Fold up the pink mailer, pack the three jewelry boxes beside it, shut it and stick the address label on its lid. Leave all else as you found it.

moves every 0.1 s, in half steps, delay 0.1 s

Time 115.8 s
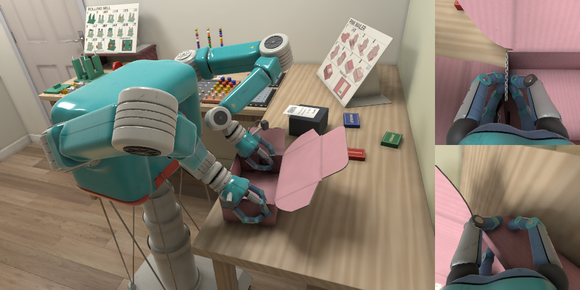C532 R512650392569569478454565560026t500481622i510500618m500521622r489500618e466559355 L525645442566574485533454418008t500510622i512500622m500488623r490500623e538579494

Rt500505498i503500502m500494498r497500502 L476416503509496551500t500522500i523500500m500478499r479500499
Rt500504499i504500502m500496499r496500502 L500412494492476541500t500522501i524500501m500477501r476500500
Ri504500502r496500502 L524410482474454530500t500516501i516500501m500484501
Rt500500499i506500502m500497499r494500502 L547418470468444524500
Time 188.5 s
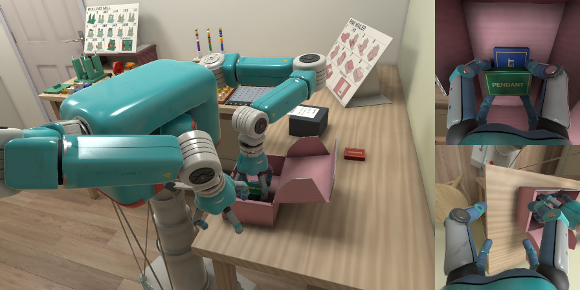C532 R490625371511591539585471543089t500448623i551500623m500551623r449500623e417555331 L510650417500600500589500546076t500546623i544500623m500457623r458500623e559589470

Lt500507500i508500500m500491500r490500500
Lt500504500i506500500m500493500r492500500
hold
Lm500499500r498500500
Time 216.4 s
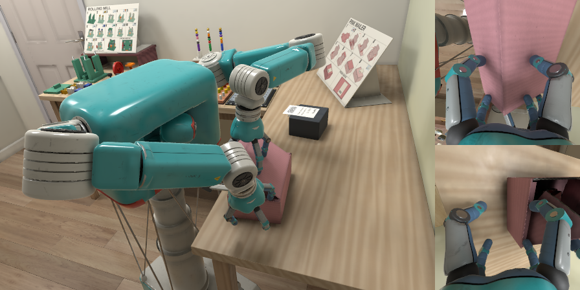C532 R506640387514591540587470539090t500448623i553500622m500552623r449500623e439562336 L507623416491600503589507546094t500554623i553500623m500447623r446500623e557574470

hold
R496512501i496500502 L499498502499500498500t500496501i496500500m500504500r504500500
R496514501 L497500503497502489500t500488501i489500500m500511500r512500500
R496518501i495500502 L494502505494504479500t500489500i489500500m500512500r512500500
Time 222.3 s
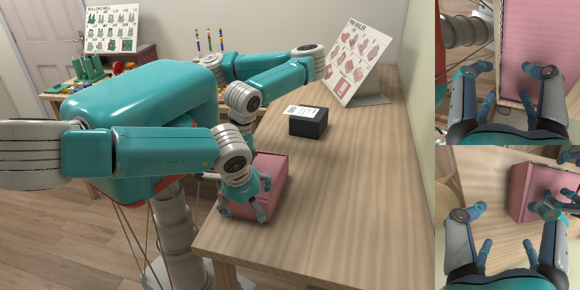C532 R503628381513591539587471540090t500448623i551500623m500552623r449500623e432556335 L498632419484598506588512545066t500540624i540500624m500460623r460500624e557581468

R499458502 L493438517
R499470502 L493444517
L495466509
R498494501 L499486504
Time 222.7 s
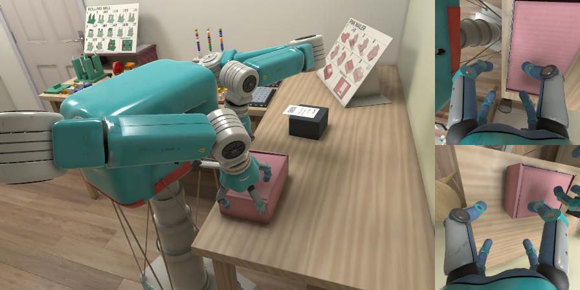C532 R503621381513591539587471540090t500448623i551500623m500552623r449500623e430554336 L497620422484599505588512545066t500540624i540500624m500460623r460500624e556574470

hold
hold
B499500501
B493500509
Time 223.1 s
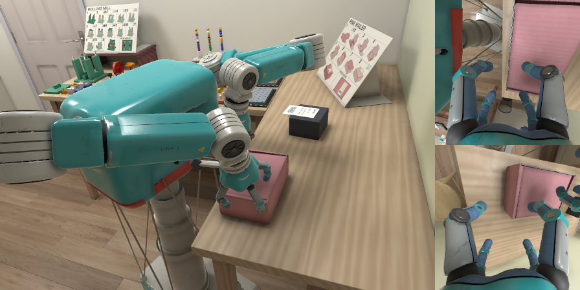C532 R503620381513591539587471540090t500448623i551500623m500552623r449500623e430554336 L497620422484598505588512545066t500540624i540500624m500460623r460500624e557574470

B481500523
R496496507 B468499540
B457500554
R499496504 B449500565
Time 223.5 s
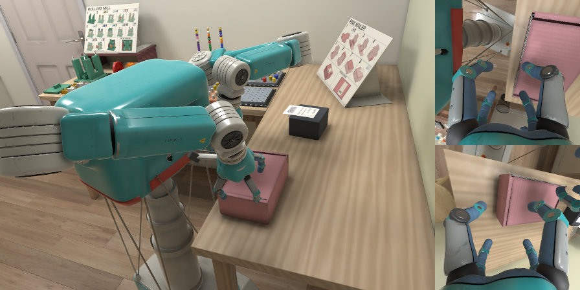C532 R500621392510591540584471546090t500448623i551500623m500552623r449500623e431554340 L491620432483598504585512552066t500540624i540500624m500460623r460500624e549574482

L499500502 B446501575
R499498502 B446502580
B450503580
B457504578
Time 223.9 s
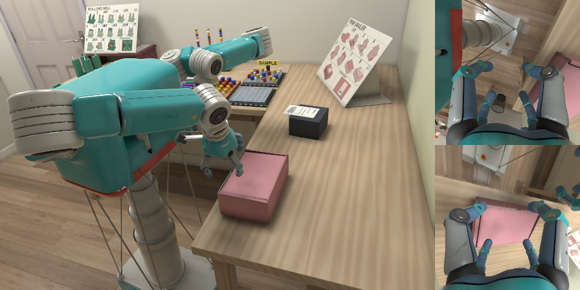C532 R490620415504591540576471558090t500448623i551500623m500552623r449500623e429554352 L475620453483599501576512564066t500540624i540500624m500460623r460500624e525574510

B468505568
L502498499 B481507554
hold
L503498497
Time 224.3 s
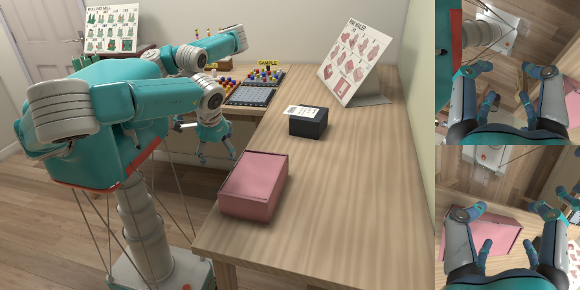C532 R487620431498591540567471568090t500448623i551500623m500552623r449500623e435554362 L467620467483599499567512573066t500540624i540500624m500460623r460500624e505574533

R501500496
R495496496 L494496498
hold
hold
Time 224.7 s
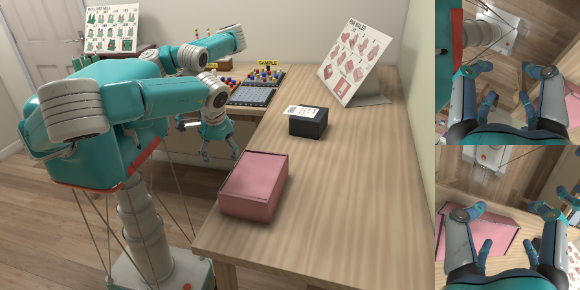C532 R487620431498591541567471569090t500448623i551500623m500552623r449500623e436554362 L466620467483599499566512574066t500540624i540500624m500460623r460500624e505574533

hold
Rt500509500i493500500m500492500r507500500 L543494524496510493500t500492499i492500499m500507500r508500499 B500500500
Rt500513500i489500500m500487500r512500500 L583490549492520485500t500488499i488500499m500512500r513500499
Ri489500500r512500500 L605492561489522482500t500496499i495500499m500504500r505500499
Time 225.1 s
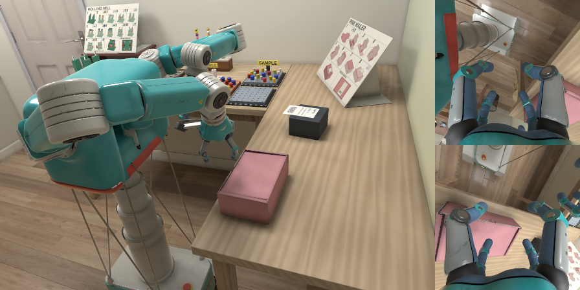C532 R487621431498591541567471569083t500452624i548500623m500549623r451500623e436554362 L473619470486599498570511571060t500536623i537500623m500463623r463500623e505574536

Rt500509500i488500500m500488500r512500500 L603492559489522482500t500489497i484500496m500516496r516500496
Rt500512500i488500500m500488500r512500500 L602492556491524481500t500497500i496500500m500504500r504500500
Rt500512500i488500500m500488500r512500500 L602490556491524481500t500491498i488500497m500513497r512500497
Rt500513500i487500500m500488500r512500500 L603490559491522483500t500501502i502500502m500498502r498500502e479502575
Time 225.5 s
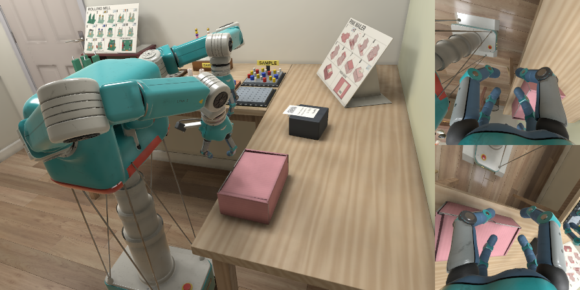C532 R488621431498591541567471569055t500466624i535500624m500534623r466500623e436554362 L496618483499600492582506557039t500527622i525500622m500474622r474500622e504577556

Rt500513500i487500500m500488500r512500500 L602492556491522483500t500495499i492500498m500508498r508500498
Ri487500500m500488500r513500500 L598492555492524479500t500503502i505500502m500495502r495500502
Rt500506500i493500500m500495500r506500500 L589496552495526475500
Rt500504500i494500500m500495500r506500500 L560506543507532464500t500504501
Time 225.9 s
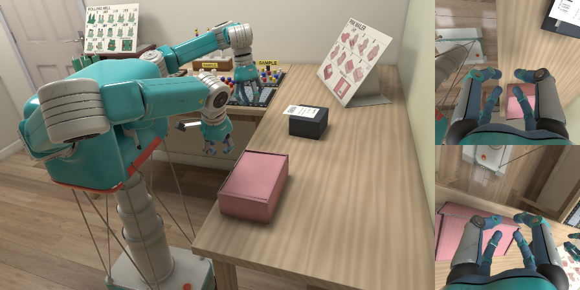C532 R488621431498591541567471569027t500480624i521500624m500521623r479500624e436554362 L519617495510598485591497542035t500525623i523500622m500477622r477500622e499578571

Rt500504498i495500498m500496498r504500498 L528518532517536451500
Rt500508496i489500495m500490496r510500495 L513522525523538446500
Rt500500499i499500500m500498500r501500500 L511524526523538446500
Rt500498501i502500501 L512524529523538446500
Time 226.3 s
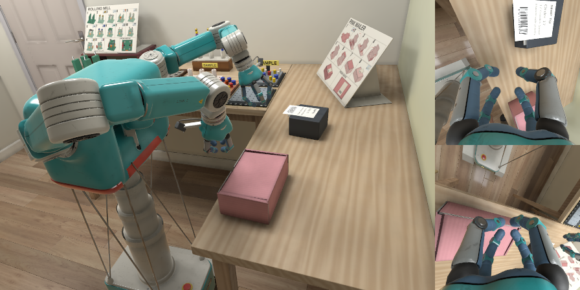C532 R488621431498591541567471569015t500487621i513500621m500515621r486500621e436554362 L527621502540591490591461514042t500528623i527500623m500473623r472500623e496579578

L514524529523538446500
L515524527523538446500
L515526527523538446500
L515524527523538446500
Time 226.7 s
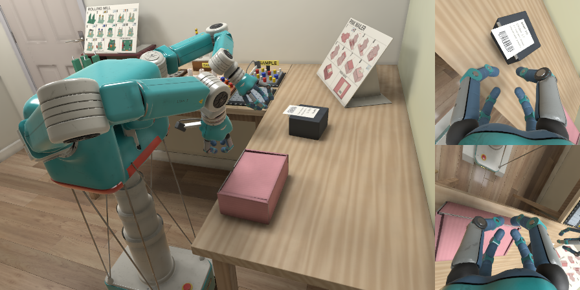C532 R488621431498591541567471569020t500484623i516500623m500516623r484500623e436554362 L531626508570570489568429481042t500528623i527500623m500472623r472500623e492582585

L517522528521538446500
L516522530521538446500
L516524530521538446500
L518524531521538444500
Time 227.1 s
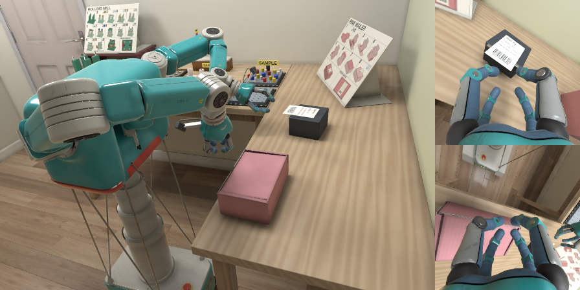C532 R488621431498591541567471569020t500483623i516500623m500517623r483500623e436554362 L535632515589538473521416451042t500528623i527500623m500472623r472500623e482589598

L518522531521538444500
Re500498500 L518522529523538444500e467514527
L517522526522536448500
L509512517514524469500
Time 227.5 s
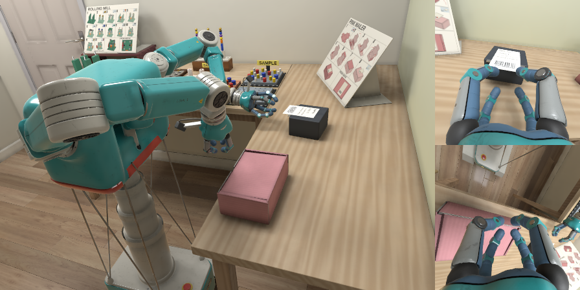C532 R488620431498591541567471569020t500483623i516500623m500517623r483500623e436554362 L539637520589512455479424438042t500528623i527500623m500472623r472500623e476592603

hold
hold
L499496498501500498500
L500496500
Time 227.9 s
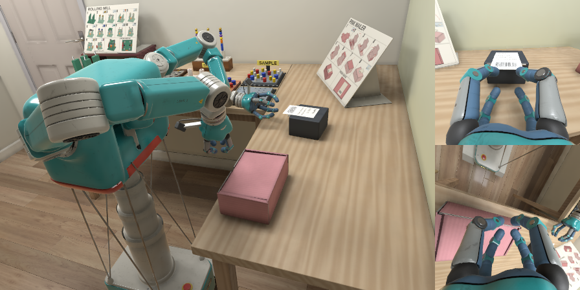C532 R488621431498591541567471569020t500483623i516500623m500517623r483500623e436554362 L540638521586506449467430437042t500528623i527500623m500472623r472500623e474593605

hold
hold
hold
R498496499
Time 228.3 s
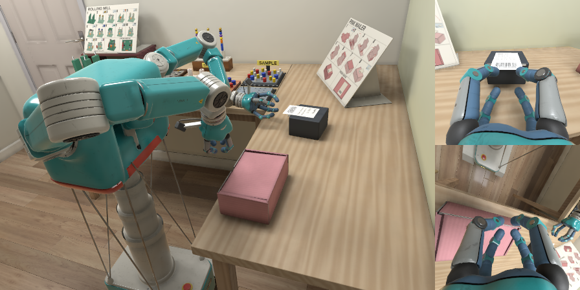C532 R488621431498591541567471569020t500483623i516500623m500517623r483500623e436554362 L540638521586506449467430437042t500528623i527500623m500472623r472500623e474593605

L499496498
hold
hold
hold
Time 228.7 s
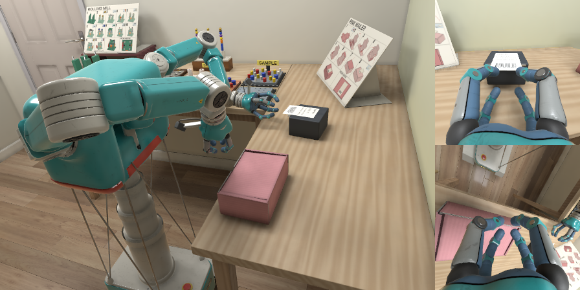C532 R488620431498591541567471569020t500483623i516500623m500517623r483500623e436554362 L540638521586506449467430437042t500528623i527500623m500472623r472500623e475593605

L512496493t500495500i495500500m500505500r505500500
L527496485
L535498481t500495500m500506500r505500500
L534498483t500495500i495500500m500506500r505500500
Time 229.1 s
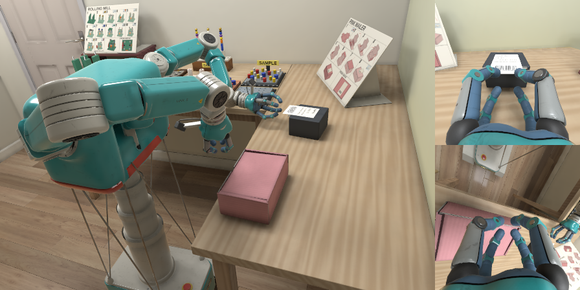C532 R488620431498591541567471569020t500483623i516500623m500517623r483500623e436554362 L544638519586506449467430437035t500524623i524500623m500476623r476500623e476594603

L532496483t500495500i495500500m500506500r505500500
L530496484t500495500i495500500m500506500r505500500
L518496489t500495500i495500500m500506500r505500500
Lt500495500i495500500m500506500r505500500
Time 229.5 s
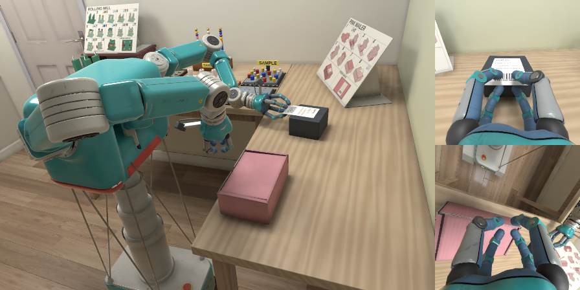C532 R488620431498591541567471569020t500483623i516500623m500517623r483500623e436554362 L551638515586506449467430437021t500518623i518500623m500483624r482500623e481597599

Lt500495500i495500500m500506500r505500500
Lt500495500i495500500m500506500r505500500
L499498502t500495500i495500500m500506500r506500500
Lt500495500i495500500m500507499r506500500
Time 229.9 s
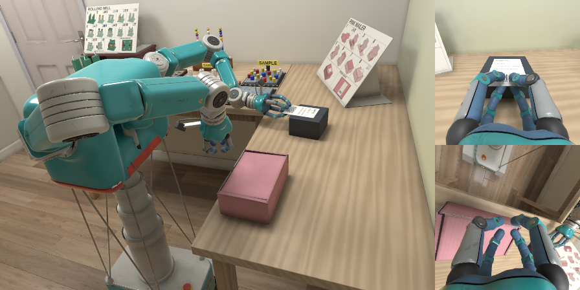C532 R488620431498591541567471569020t500483623i516500623m500517623r483500623e436554362 L551638515586506449467430437009t500512623i513500623m500489624r487500624e481597599

Lt500495500i494500500m500507499r506500500
Lt500495500i494500500m500506500r506500500
Lt500500499i494500499m500505499r506500499
Lt500496497i494500497m500507496r506500497
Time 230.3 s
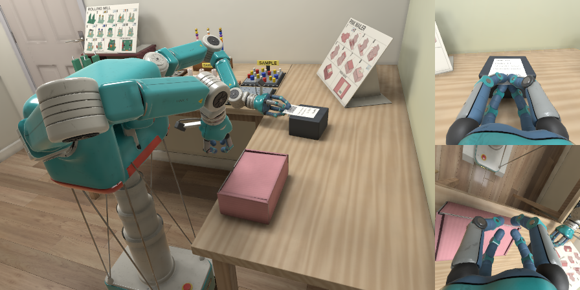C532 R487620431498591541567471569020t500483623i516500623m500517623r483500623e436554362 L551638515586506449467430437003t500509624i509500624m500492625r491500624e481597599

Lt500489493i485500490m500516489r515500490
L498496499t500486492i482500488m500520486r518500487
L490496505
L481496509i483500489m500520487r518500488
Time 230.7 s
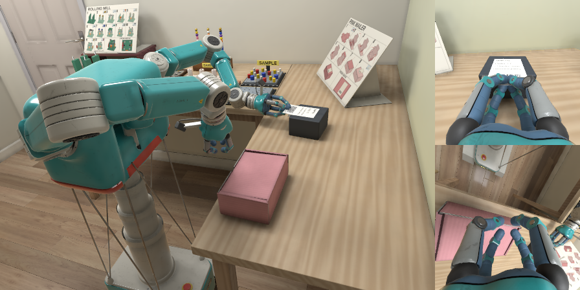C532 R488620431498591541567471569020t500483623i516500623m500517623r483500623e436554362 L551638515586506449467430437000t500507623i507500623m500494624r494500623e481597599

L473498515t500486492i481500487m500522485r520500486
L477498514t500489494i484500490m500518488r516500489
L479498513
L480494511
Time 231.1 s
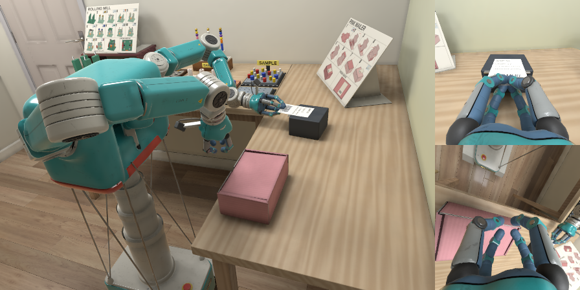C532 R488620431498591541567471569020t500483623i516500623m500517623r483500623e436554362 L546638518586506449467430437000t500507623i507500623m500494623r494500623e478595602

L483472509
L484450510m500519488
L488440507
L490444505
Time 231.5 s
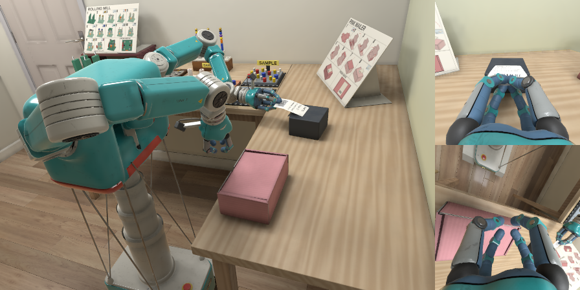C532 R487620431498591541567471569020t500483623i516500623m500517623r483500623e436554362 L543630520586506449467430437000t500507623i507500623m500494623r494500623e474589605

L493462502
hold
hold
hold
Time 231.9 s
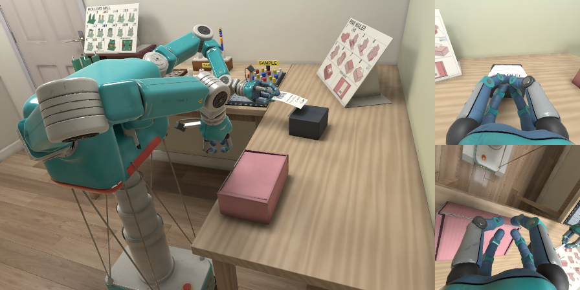C532 R487620431498591541567471569020t500483623i516500623m500517623r483500623e436554362 L542625520586506449467430437000t500507623i507500623m500494623r494500623e472586606

hold
hold
L499498502
hold
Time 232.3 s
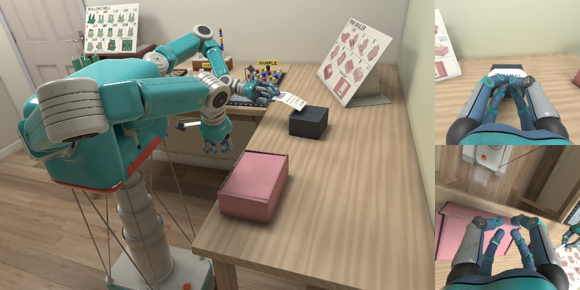C532 R488620431498591541567471569020t500483623i516500623m500517623r483500623e436554362 L542625520586506449467430437000t500507623i507500623m500494623r494500623e472586606

hold
Lm500520487
hold
R505496497498504501500 L495496494
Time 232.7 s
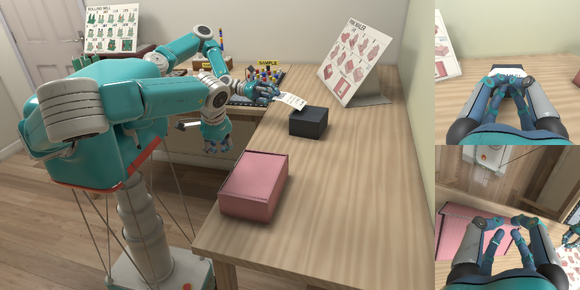C532 R488620431498591541567471569020t500483623i516500623m500517623r483500623e436554362 L543625520586506449467430437000t500507623i507500623m500494623r494500623e472586606

R540486479481520515500 L479486458500498500500
R576476456465538527500 L463478417499496502500
R590474452458544529500e557490593 L458482404501496502500e569530444
R586476453459544525500e557502601 L460488406e571532432
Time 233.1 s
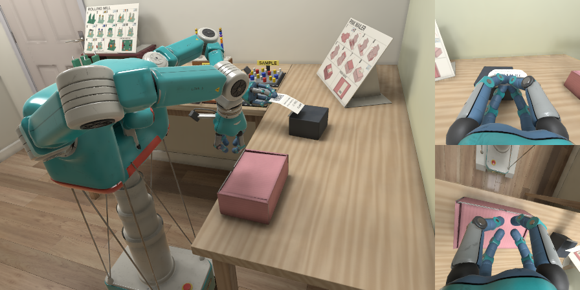C532 R501617423490597522584497555020t500483623i516500623m500517623r483500623e444552375 L537623506587507451470429436000t500507623i507500623m500494623r494500623e482591599

R571476461468534517500e548514588 L458490406502498501500
R556480469479522508500 L456492399501496502500
R536488478 L454492392501496502500
R516494488 L452494391501496502500
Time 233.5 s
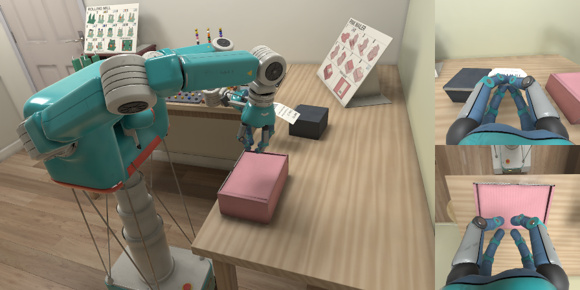C532 R513614416484598507591512539020t500483623i516500623m500517623r483500623e452555388 L529621487588508453472430435000t500507623i507500623m500494623r494500623e494597584

R501496498498500499500 L451494393501496502500t500490494i485501490m499520486
R498496501 L451496393501496502500
L452498391501496502500
L452498391501496502500
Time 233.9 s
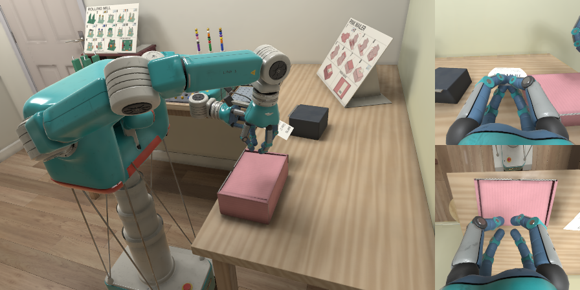C532 R514614415484598506592513538020t500483623i516500623m500517623r483500623e453556390 L517621461589511457476430433000t500507623i507500623m500494623r494500623e505609547

L452498391501496502500
L452498391499496502500
L452500391499496502500
L451502393501496502500i485501491m499521486
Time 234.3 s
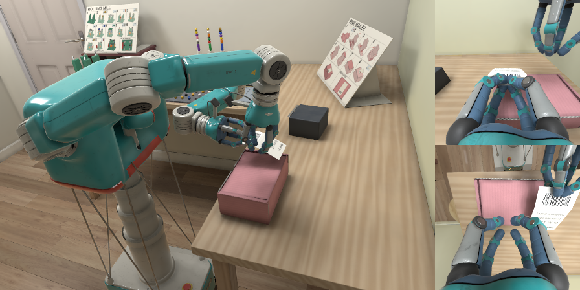C532 R514614415484598506592512538020t500483623i516500623m500517623r483500623e453556390 L509622440590513459480430432000t500507623i507500623m500494623r494500623e502612525

L457504407
L467508431
L481508461500500500500
L492502485
